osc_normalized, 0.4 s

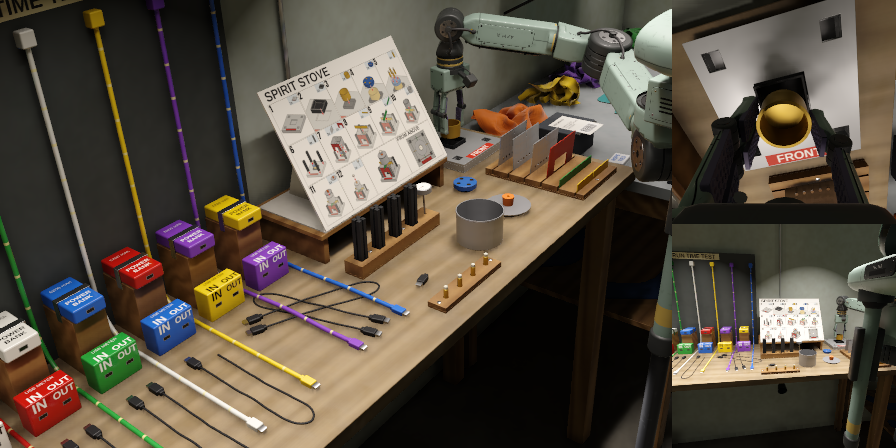R 806 -6 942, 0 0 -100, -8 -100 0, 49. Base. Camera -483 1326 1703, 70 -52 -49, -63 -78 -8

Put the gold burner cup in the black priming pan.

[0.002, -0.005, -0.018, 0.000, 0.000, 0.000, 0.32, 0.000, 0.000, 0.000]
